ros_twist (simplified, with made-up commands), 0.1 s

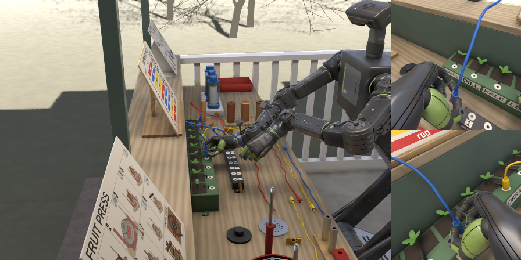R 704 46 95, 74 43 -51, 53 -84 6, 2, tips 18 36 105, 19 58 108, 7 46 62, -10 43 56, -22 42 50. L 568 194 156, 45 -39 -80, -65 -76 0, 3, tips 18 -34 107, 18 -58 108, 7 -45 62, -10 -43 55, -22 -42 50. Base. Camera 814 1607 886, -4 -92 -40, -100 5 -2

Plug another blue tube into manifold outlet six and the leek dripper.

right_twist: {linear: {x: 0.000, y: 0.000, z: 0.000}, angular: {x: 0.00, y: 0.00, z: 0.00}}
right_gripper: {position: 0.000}
right_thumb: {thumb_x: 0.000, thumb_y: 0.000, thumb_z: 0.000}
right_index: {index_x: 0.000, index_y: 0.000, index_z: 0.000}
right_middle: {middle_x: 0.000, middle_y: 0.000, middle_z: 0.000}
right_ring: {ring_x: 0.000, ring_y: 0.000, ring_z: 0.000}
right_little: {little_x: 0.000, little_y: 0.000, little_z: 0.000}
left_twist: {linear: {x: 0.000, y: 0.000, z: 0.000}, angular: {x: 0.00, y: 0.00, z: 0.00}}
left_gripper: {position: 0.000}
left_thumb: {thumb_x: 0.000, thumb_y: 0.000, thumb_z: 0.000}
left_index: {index_x: 0.000, index_y: 0.000, index_z: 0.000}
left_middle: {middle_x: 0.000, middle_y: 0.000, middle_z: 0.000}
left_ring: {ring_x: 0.000, ring_y: 0.000, ring_z: 0.000}
left_little: {little_x: 0.000, little_y: 0.000, little_z: 0.000}
cmd_vel: {linear: {x: 0.000, y: 0.000}, angular: {z: 0.00}}
